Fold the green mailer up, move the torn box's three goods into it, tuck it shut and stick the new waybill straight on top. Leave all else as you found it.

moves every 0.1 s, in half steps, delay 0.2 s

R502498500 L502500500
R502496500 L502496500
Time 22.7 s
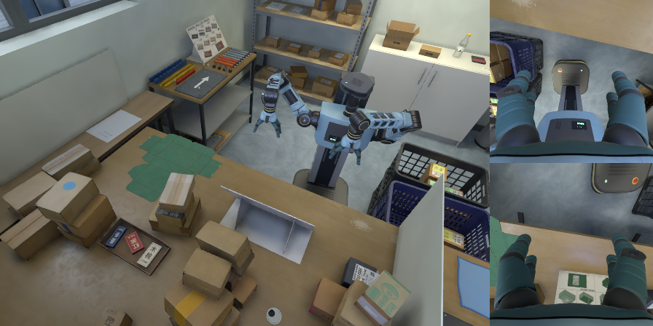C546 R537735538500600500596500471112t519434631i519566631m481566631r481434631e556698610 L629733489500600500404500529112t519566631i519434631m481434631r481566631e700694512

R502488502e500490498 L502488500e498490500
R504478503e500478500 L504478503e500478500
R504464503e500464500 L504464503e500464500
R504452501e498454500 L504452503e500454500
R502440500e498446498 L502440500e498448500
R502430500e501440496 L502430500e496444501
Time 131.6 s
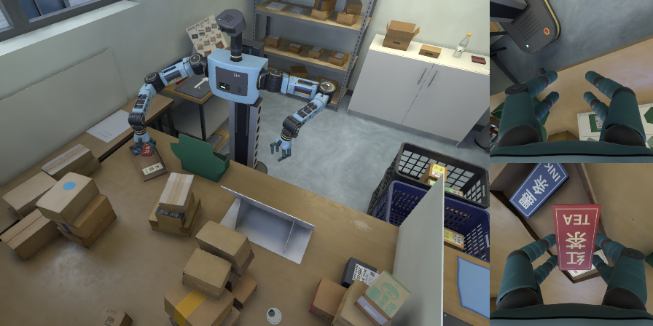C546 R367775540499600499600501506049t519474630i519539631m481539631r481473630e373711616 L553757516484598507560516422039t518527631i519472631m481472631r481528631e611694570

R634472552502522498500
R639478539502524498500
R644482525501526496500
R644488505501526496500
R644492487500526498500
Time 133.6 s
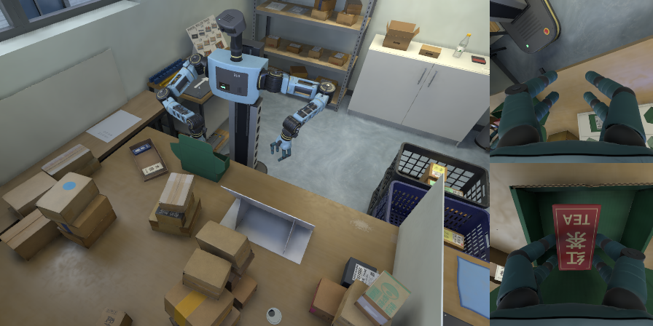C546 R443769527500600500591500457049t519474630i519539631m481539631r481473630e396719587 L553757516484598507560516422039t518527631i519472631m481472631r481528631e611694570

R498500502
hold
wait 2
R500534502
R498570502
R497600504
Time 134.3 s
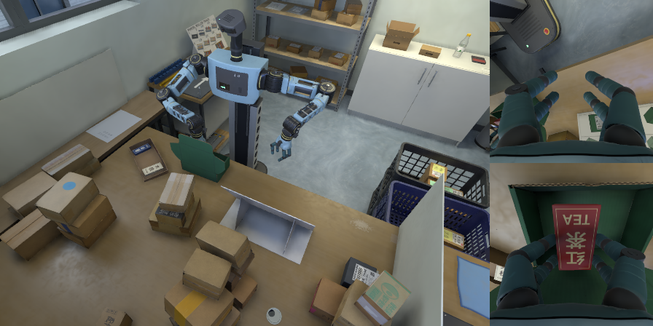C546 R443770527500600500591500458049t519473630i519539631m481539631r481473631e396719587 L553758516484598507560516422039t518527631i519472631m481472631r481528631e611694570

R497608504
R499594504
R499574504t500508499i500486499m500486499r500513497
R499546504t500503500i500495500m500495500r500504500
Rt500499500i500501500m500501500r500499500
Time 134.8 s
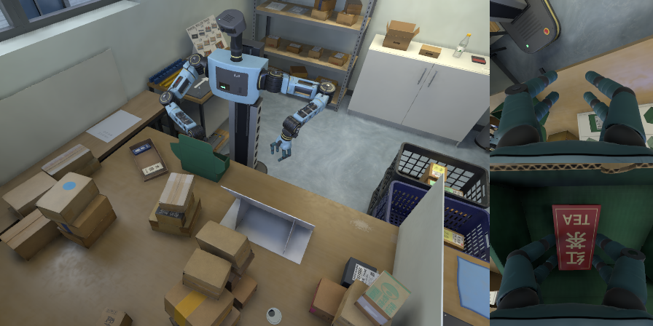C546 R443788527500600500591500458049t519473630i519539631m481539631r481473631e398725589 L553757516484598507560516422039t518527631i519472631m481472631r481528631e611694570

Rt500497500i500503500m500503500r500497500
Rt500495500i500505500m500505500r500496500
Rt500486500i500509500m500509500r500486500
Rt500488500i500506500m500506500r500488500
Rt500493500i500501500m500501500r500492500
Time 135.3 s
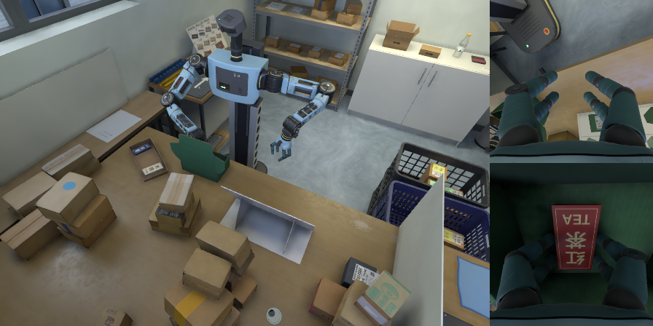C546 R443792527500600500591500458059t519468631i519543631m481543631r481469631e400728590 L553757516484598507560516422039t518527631i519472631m481472631r481528631e611694570

R500490502i500495500m500495500
R500446502i500494500m500494500
R497396504e477460491
R483370515
R463372531500502500500
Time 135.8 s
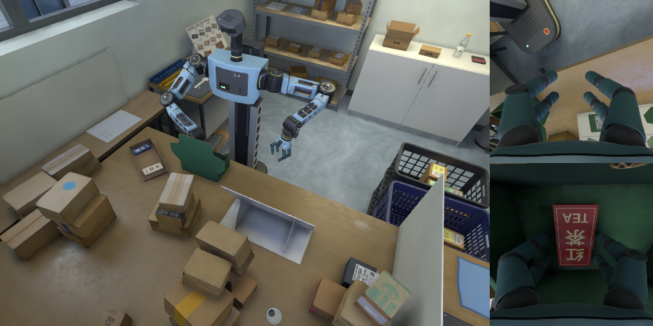C546 R443788527500600500591500458068t519459631i519543631m481543631r481459631e399727589 L553758516484598507560516422039t518527631i519472631m481472631r481528631e611694570

R431398559500506500500
R402426582502510500500
R380448598502514500500
R369458600502518500500
R360466594502520500500
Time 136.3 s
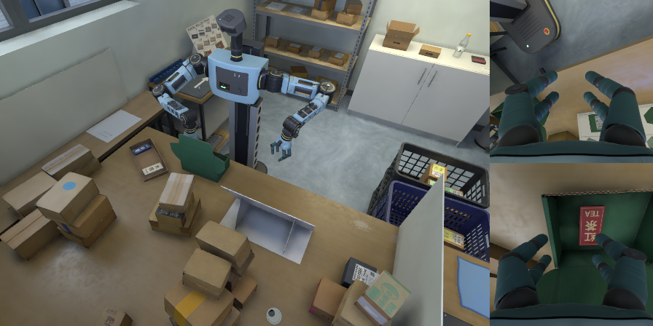C546 R432767536500600499589499455067t519459631i519542631m481541631r481459631e388719595 L553758516483598507560516422039t518527631i519472631m481472631r481528631e611694570

R352472582502524500500
R344482554502528500500
R340494522502532500500
R347508479502536500500
R360518438502538500500
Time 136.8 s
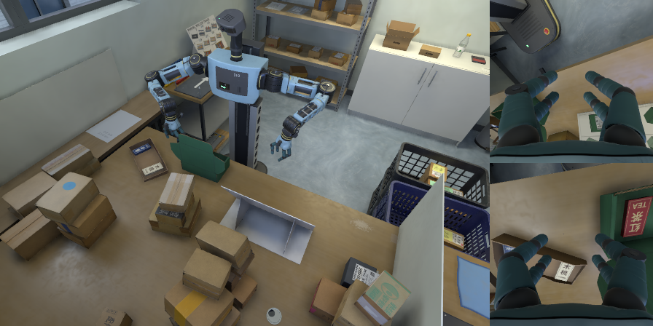C546 R404761552500600499581499441067t519459631i519542631m481541631r481459631e373712620 L553757516483598507560516422039t518527631i519472631m481472631r481528631e611694570

R384526399502536502500e522510425
R412530374500534502500e537512387
R440530355499532504500e557508361
R461526351499528504500
R480516390497520504500
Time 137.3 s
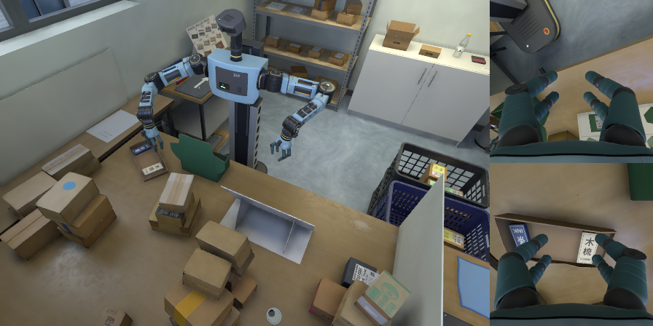C546 R379766536502600501564499423067t519459631i519542631m481541631r481459631e374711615 L553757516484598507560515422039t518527631i519472631m481472631r481528631e611694570

R492508437
hold
hold
hold
hold
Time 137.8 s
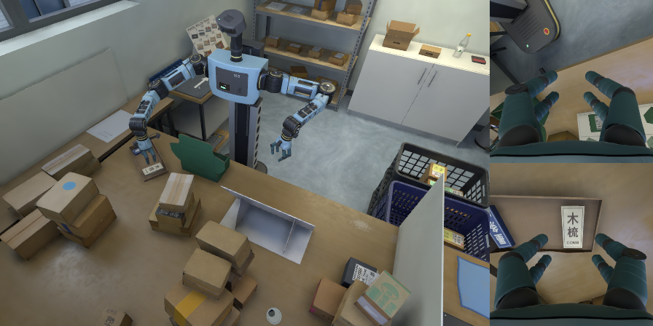C546 R375768519501600500555500417067t519459631i519542631m481541631r481459631e384711595 L553757516484598507560516422039t518527631i519472631m481472631r481528631e612694570

R502540500
R502578498t500504500i500494500m500494500r500506500
R502606500t500502500i500497500m500498500r500502500
R502610500t500505500i500493500m500493500r500507500
R502596502t500499500i500501500m500501500r500499500
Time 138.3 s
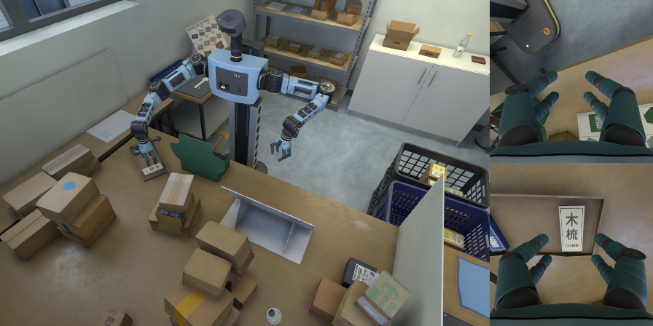C546 R376776518500600500555500417063t519461631i519539631m481539631r481461631e385713594 L553757516484598507560516422039t518527631i519472631m481472631r481528631e611694570

R502574502t500499500i500501500m500501500
R499546504
hold
hold
Rt500505500i500495500m500495500r500505500
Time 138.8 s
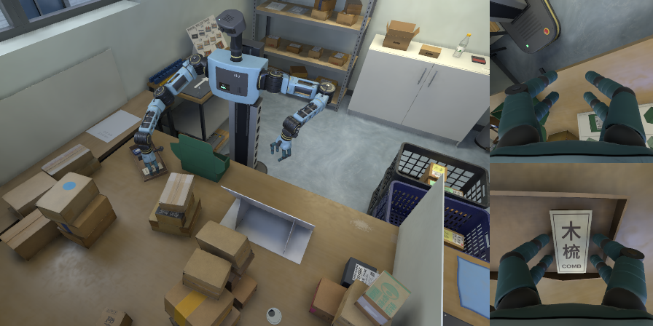C546 R376792518500600500555500417061t519461631i519538631m481538631r481462631e391719591 L553757516484598507560516422039t518527631i519472631m481472631r481528631e611694570

hold
Rt500505500i500495500m500495500
Rt500505500i500495500m500495500r500505500
Rt500505500i500495500m500495500r500505500
Rt500501500i500499500m500495500r500505500
Rt500503499i500495499m500495499r500505499
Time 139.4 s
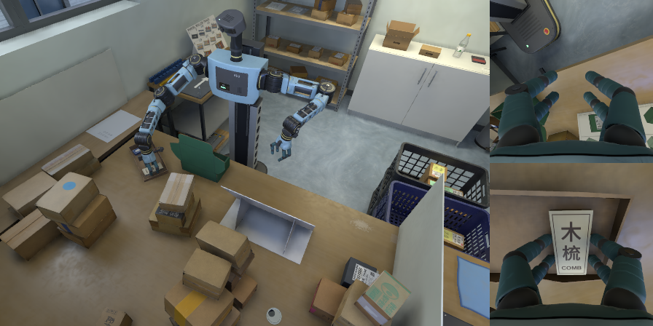C546 R376792518500600500555500417051t519467631i519533631m481534631r481466632e391719591 L553757516484598507560516422039t518527631i519472631m481472631r481528631e611694570

Rt500507499i500488498m500488498r500511498
Rt500512497i500481495m500481495r500518495
Rt500512497i500480495m500481495r500519495
hold
Rt500511498
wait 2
R502474502
R502448502
R501418506
R501404515500498500500e463466523
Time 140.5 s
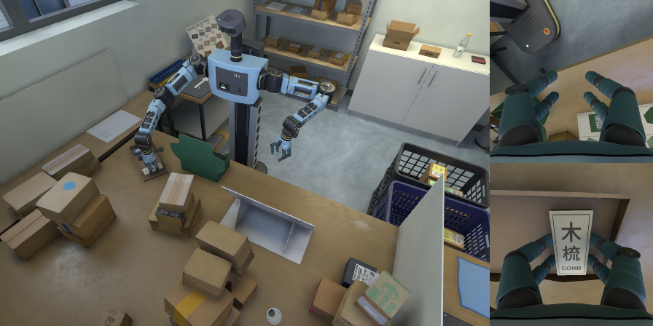C546 R376792518500600500555500417046t519469630i519531631m481531631r481469631e391719591 L553757516484598507560516422039t518527631i519472631m481472631r481528631e611694570

R506408540500494500500
R514422572500490500500
R522436602502486498500
R532444623502482498500
R545450630502480498500
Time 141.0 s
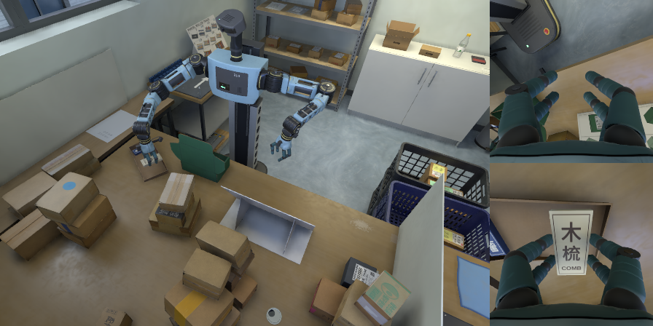C546 R377775522499600499557500418046t519469630i519531631m481531631r481469631e382714599 L553758516484598507560516422039t518527631i519472631m481472631r481528631e611694570

R559452629502478498500
R578454616502476498500
R596460599502474498500
R614470570502472498500e493490525
R628482543502472498500e503502486
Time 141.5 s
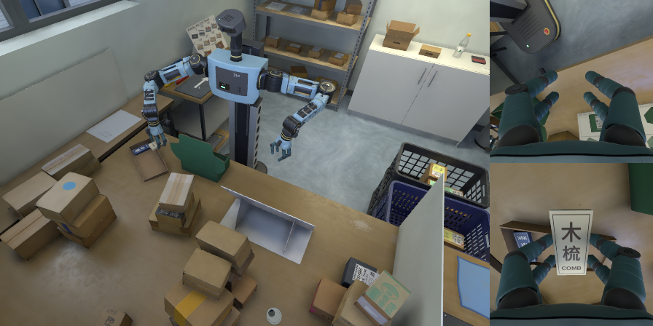C546 R386765546499600499568500427046t519469630i519531631m481531631r481469631e372711622 L553757516484598507560516422039t518527631i519472631m481472631r481528631e611694570

R635496509503472496500
R639506482503474496500
R636516456502476498500
R631522441500478498500
R623526427500480500500
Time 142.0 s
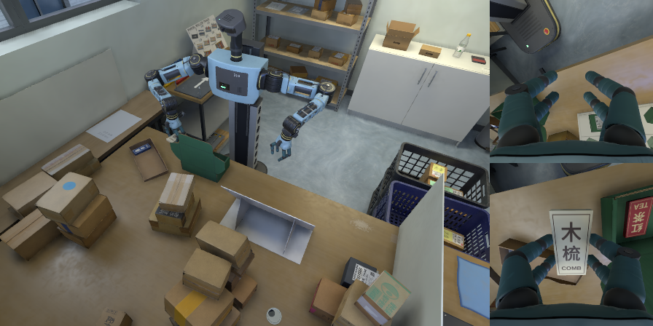C546 R410762553499600499580500441046t519469630i519531631m481531631r481469631e373712619 L553757516484598507560516422039t518527631i519472631m481472631r481528631e611694570

R618528420498480500500
R614528413498482500500
R605526415498482500500
R574518438
R542510466498492500500
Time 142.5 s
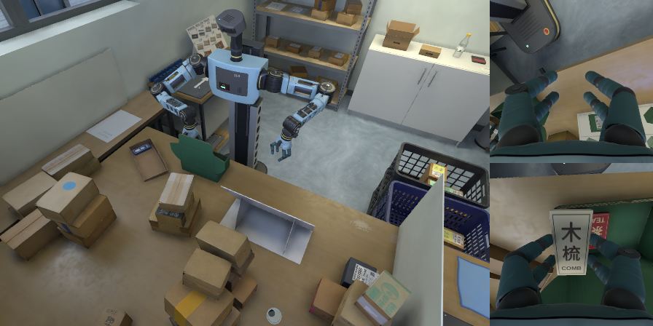C546 R435767538499600501588501453046t519469630i519531631m481531631r481469631e387719597 L553757516484598507560515422039t518527631i519472631m481472631r481528631e611694570

hold
hold
hold
hold
R500530502
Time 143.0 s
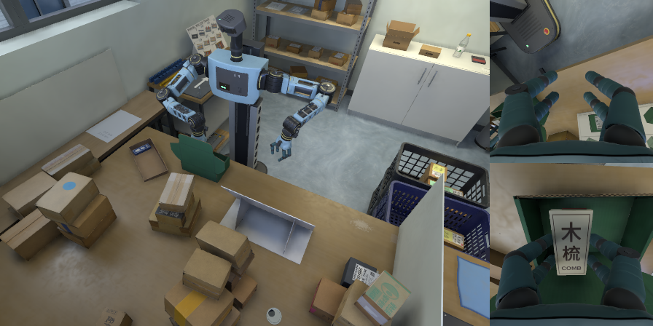C546 R445769530499600500591501458046t519469630i519531631m481531631r481469631e395720588 L553757516484598507560516422039t518527631i519472631m481472631r481528631e611694570

R498562502
R498586502
R498590502
R498578502
R499558504t500508499i500486497m500486497r500514497
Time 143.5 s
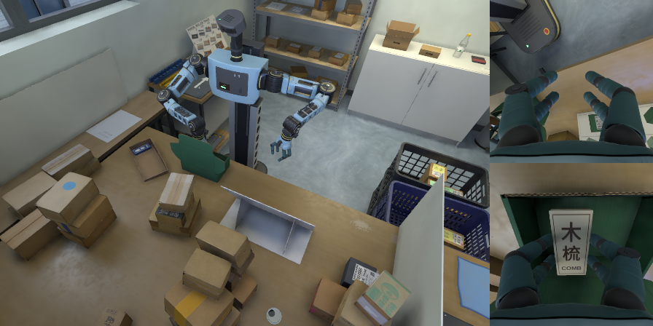C546 R445777530499600500591501458046t519469630i519531631m481531631r481469631e396723589 L553758516484598507560516422039t518527631i519472631m481472631r481528631e611694570

R499534504t500503499i500495499m500495499r500505499
Rt500499500i500501500m500501500r500499500
Rt500497500i500503500m500503500r500497500
Rt500495500i500505500m500505500r500495500
Rt500493500i500507500m500507500r500493500
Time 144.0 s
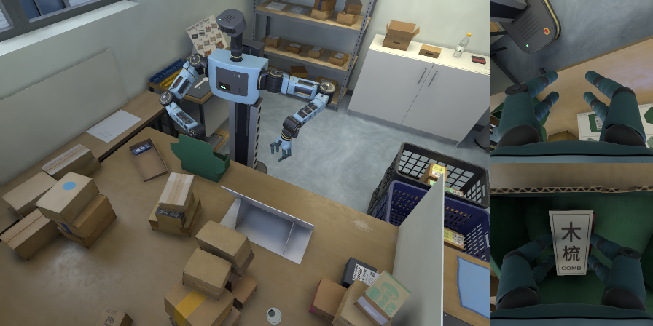C546 R445788530499600500591501458048t519468630i519532631m481532631r481468631e398727590 L553757516484598507560516422039t518527631i519472631m481472631r481528631e611694570

Ri500505500
Rt500498501m500503500r500497500
R500490502
R500446502e489476492
R495400505t500504500i500496500m500496500r500504500
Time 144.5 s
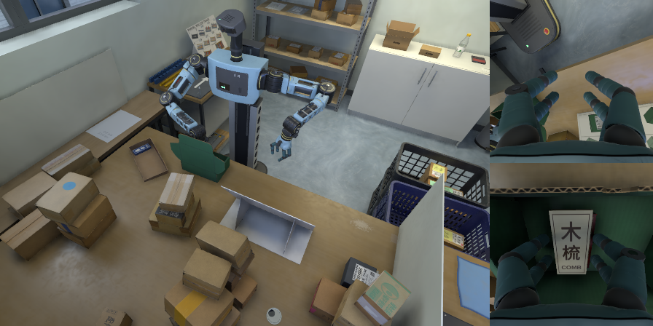C546 R444788530499600500591500458062t519461631i519539631m481539631r481461631e398727591 L553758516484598507560516422039t518527631i519472631m481472631r481528631e611694570

R469384520500504500500i500494500m500494500r500506500
R437394540500506500500i500497500m500496500r500504500
R402422559500512498500t500504499i500493499m500493499r500507499
R377444573500514498500t500501500i500500501m500500501r500499500
R361464580502516500500i500501500m500501500r500499500
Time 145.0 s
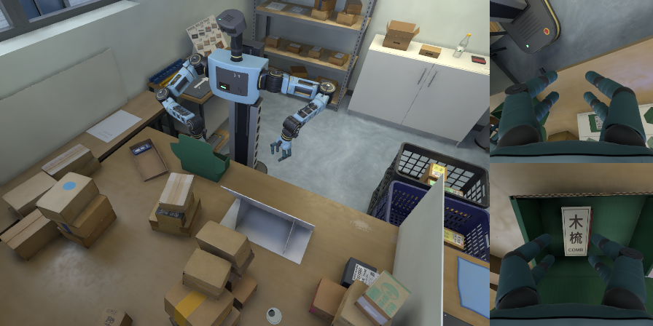C546 R441773532500600499590500456054t519464631i519535631m481535631r481465631e392721592 L553758516483598507560516422039t518527631i519472631m481472631r481528631e611694570

R353474580502518500500
R347484577502520500500t500499500
R342490572502520500500
R340496565502520500500
R339498559502520502500
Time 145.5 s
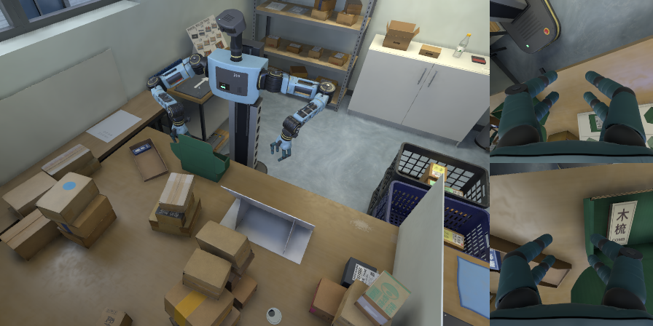C546 R415765547501600499585499447053t519465631i519535631m481535631r481466631e376715613 L553757516483598507560516422039t518527631i519472631m481472631r481528631e611694570

R338500552502518502500
R335502546502518502500
R335506540500518502500e491464553
R334508535500518502500e494470538
R334510531500518502500
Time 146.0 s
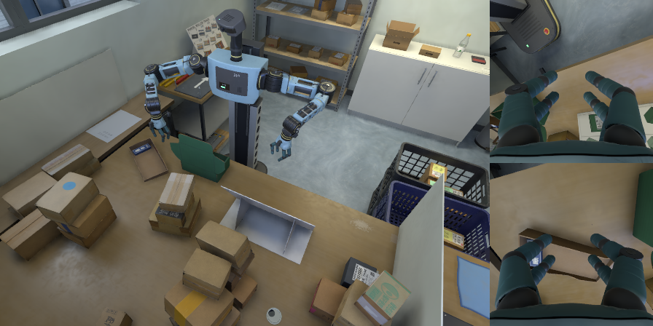C546 R383765558501600500577499436054t519465631i519535631m481535631r481466631e370707633 L553757516484598507560516422039t518527631i519472631m481472631r481528631e611694570

R335512529500516502500
R334514525500514502500
R343514521500514502500
R387512515
R437508509
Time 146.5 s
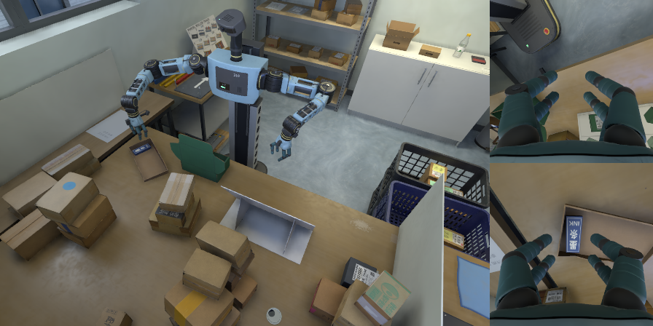C546 R349767564501600500569499428054t519465631i519535631m481535631r481466631e369703637 L553757516484598507560516422039t518527631i519472631m481472631r481528631e611694570

hold
hold
hold
hold
hold
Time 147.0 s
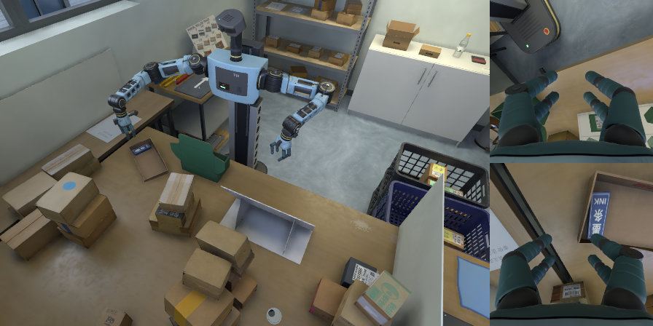C546 R334768566501600500566499425054t519465631i519535631m481535631r481466631e369705634 L553757516484598507560515422039t518527631i519472631m481472631r481528631e611694570

hold
R502498500
R504498501
hold
R502498500
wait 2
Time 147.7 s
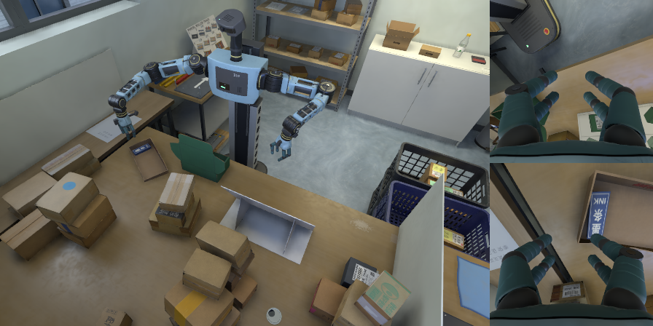C546 R335768566500600500566500425054t519465631i519535631m481535631r481466631e369705634 L553757516484598507560516422039t518527631i519472631m481472631r481528631e611694570

hold
R502536498t500501500
R503574496
R502602498
R500606502
R499588504
R501564504
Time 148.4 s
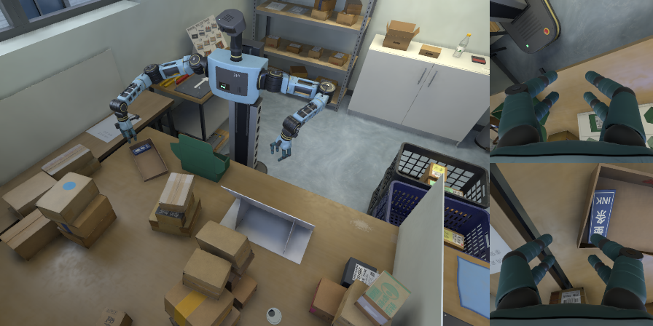C546 R335777565500600500566500425054t519466631i519535631m481535631r481466631e370708631 L553757516484598507560516422039t518527631i519472631m481472631r481528631e611694570

R507540497
R512524490
R518514481
R521508478
R524504474
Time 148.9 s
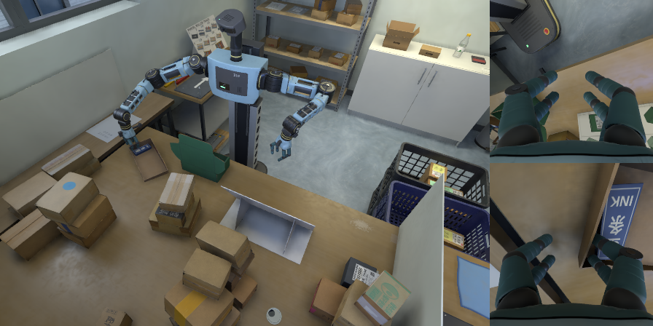C546 R335790565500600500566500425053t519466631i519534631m481535631r481466631e372713628 L553757516484598507560515422039t518527631i519472631m481472631r481528631e611694570

R524494474
R516456483i500501501
R512416492
R521394488e485458515
R541396478i500499500
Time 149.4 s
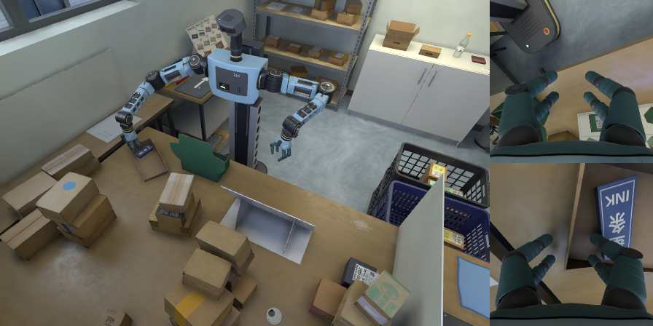C546 R339790560500600500566500425053t519466631i519535631m481535631r481466631e372714626 L553757516484598507560516422039t518527631i519472631m481472631r481528631e611694570

R568412459
R584430448
R568454457
R542476476
R516490491
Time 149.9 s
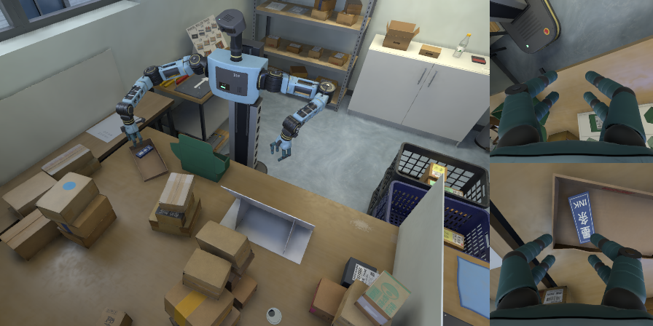C546 R348771554500600500566500425053t519466631i519535631m481535631r481466631e370708627 L553757516484598507560516422039t518527631i519472631m481472631r481528631e611694570

hold
hold
hold
R503522505500486500500t500499500i500501500m500501500r500499500
R503544507500472500500
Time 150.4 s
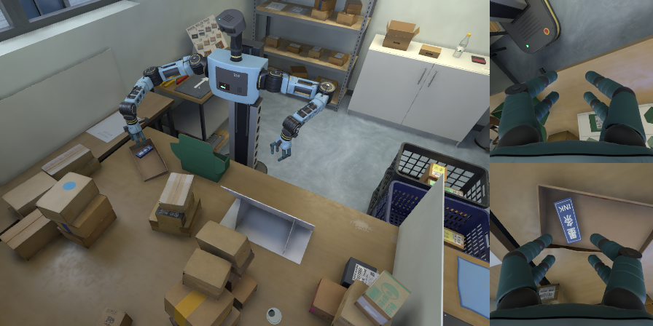C546 R353768550500600500566500425053t519466631i519535631m481535631r481466631e371708625 L553757516484598507560515422039t518527631i519472631m481472631r481528631e611694570

R505562507500462500500
R503570507500460500500
R503580507500468500500
R503586505
R501580504498490502500
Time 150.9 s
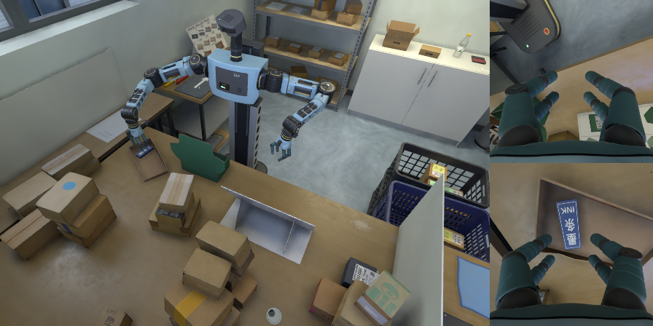C546 R354777551500600500578500437054t519465631i519535631m481535631r481465631e371710625 L553757516484598507560516422039t518527631i519472631m481472631r481528631e611694570

R501564504
R502540502
R502520502
R500506502500500500500
R500500502t500505500i500495500m500495500r500505500
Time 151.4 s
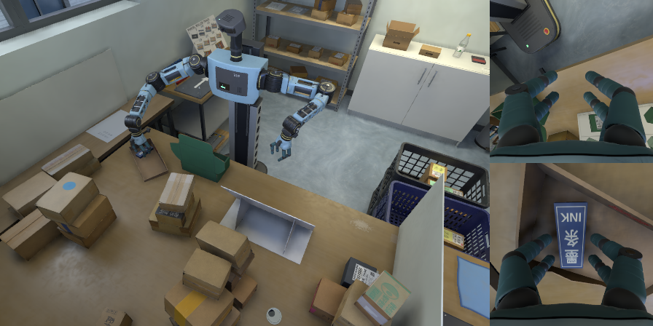C546 R354791551500600500583500444054t519465631i519535631m481535631r481465631e373715623 L553757516484598507560516422039t518527631i519472631m481472631r481528631e611694570

hold
Rt500505500i500495500m500495500r500505500
Rt500505500i500495500m500495500r500505500
Rt500505500i500495500m500495500r500505500
Rt500505500i500494500m500495500r500505500
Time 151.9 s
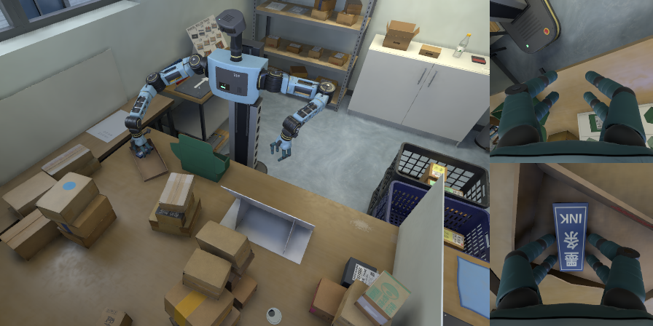C546 R354792551500600500583500444046t519469631i519531631m481531631r481469631e374716622 L553757516484598507560516422039t518527631i519472631m481472631r481528631e611694570

Rt500505500i500494500m500495500r500505500
Rt500499500i500499500m500500501r500501500
Rt500504499i500492498m500493499r500506499
Rt500509497i500485495m500486496r500513496
Rt500513496i500480494m500481494r500519494
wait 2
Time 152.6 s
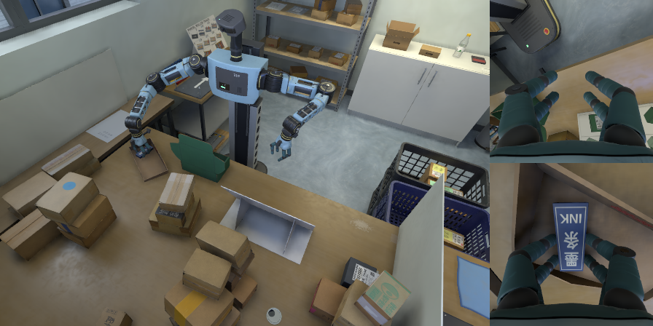C546 R354792551500600500583500444035t519474631i519525631m481526631r481474631e373716622 L553757516484598507560516422039t518527631i519472631m481472631r481528631e611694570

R502476502
R502452502
R502422502
R508408502
R532412504500498500500
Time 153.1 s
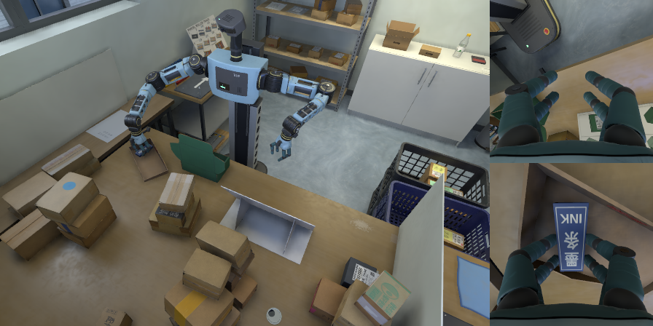C546 R354788551500600500583500444034t519475630i519525631m481525631r481475631e373715623 L553757516484598507560516422039t518527631i519472631m481472631r481528631e611694570

R562426507
R594446511e491478523
R616460514500496498500
R632470513500494498500
R638476512500494498500
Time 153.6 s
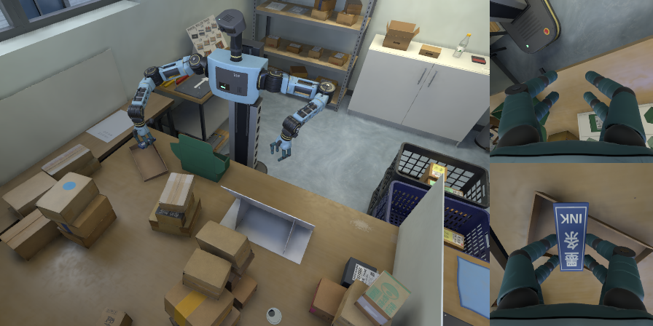C546 R364773552499600499584500445034t519475630i519525631m481525631r481475631e371709628 L553757516484598507560516422039t518527631i519472631m481472631r481528631e611694570

R640480506500494498500
R641484500502494498500
R641486490500492498500
R639490482500492498500
R637492471500492498500
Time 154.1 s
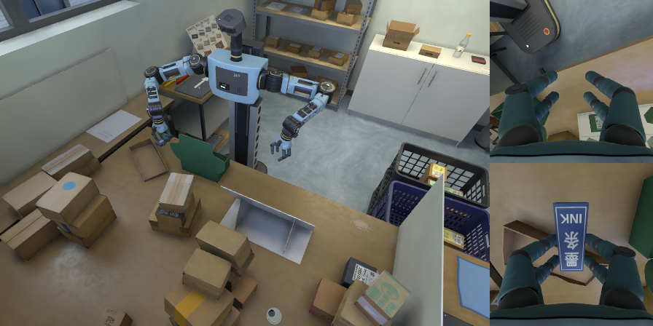C546 R391769553499600500586500449034t519475630i519525631m481525631r481475631e371709628 L553757516484598507560516422039t518527631i519472631m481472631r481528631e611694570

R633496460500492498500e535530409
R629498449500492498500
R625502440500492500500
R620502431500492500500
R615504426498494500500
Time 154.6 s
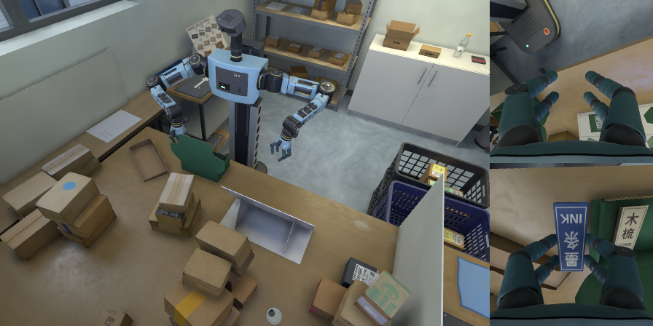C546 R417768545500600500588500453034t519475630i519525631m481525631r481475631e376716612 L553757516484598507560515422039t518527631i519472631m481472631r481528631e611694570

R614506423498494500500
R605506426
R576502446498496500500
R543500470
hold
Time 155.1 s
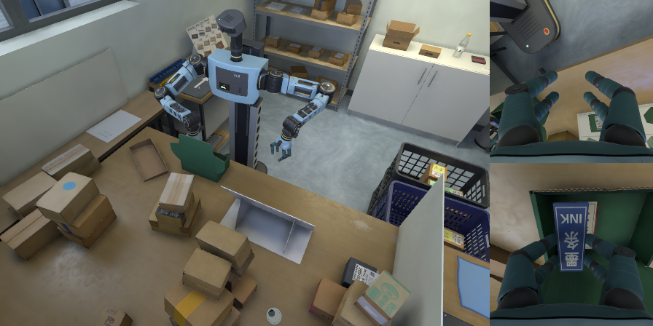C546 R440769530499600501590501457034t519475630i519525631m481525631r481475631e391720591 L553758516484598507560516422039t518527631i519472631m481472631r481528631e611694570

hold
hold
R500500502
hold
hold
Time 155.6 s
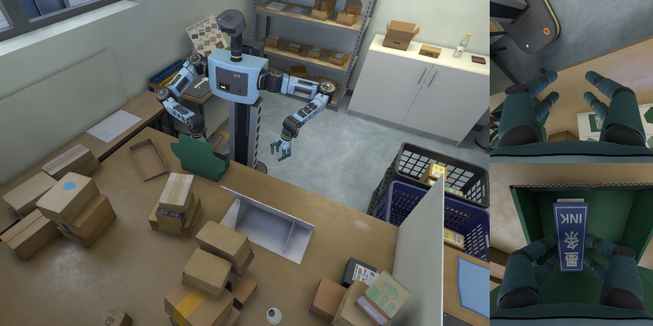C546 R444769527500600500591500458034t519475630i519525631m481525631r481475631e396720587 L553757516484598507560516422039t518527631i519472631m481472631r481528631e611694570

hold
R497500504
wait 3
R499538504
R499574504
R499590504
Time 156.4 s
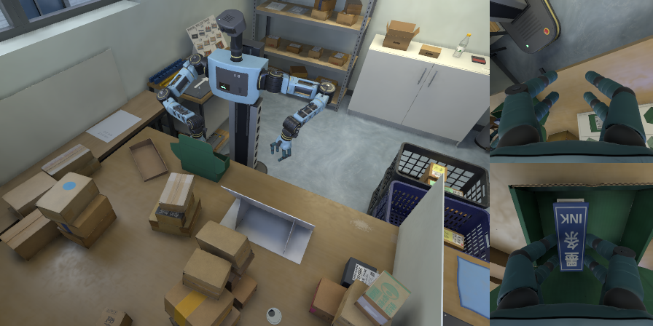C546 R444770527500600500591500458034t519475630i519525631m481525631r481475631e396720587 L553758516484598507560516422039t518527631i519472631m481472631r481528631e611694570

R499580504t500508498i500486496m500486496r500513497
R497552504t500503499i500495499m500495499r500504499
Rt500499500i500501500m500501500r500499500
Rt500497500i500503500m500503500r500497500
R500502502t500495500i500505500m500505500r500495500
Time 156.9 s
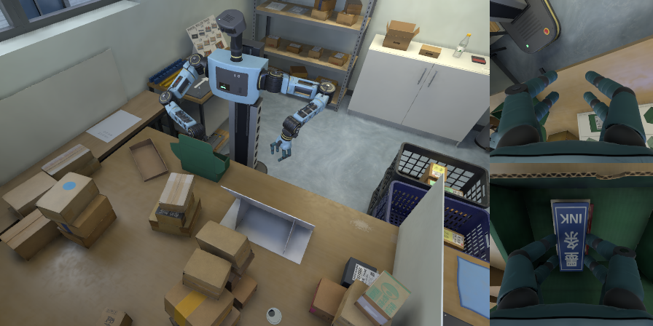C546 R443784528500600500591500458036t519474630i519526631m481526631r481474631e398725589 L553758516484598507560516422039t518527631i519472631m481472631r481528631e611694570

Rt500493500i500507500m500507500r500493500
hold
Rt500497500i500503500m500503500r500497500
R499490504
R499446504500498500500
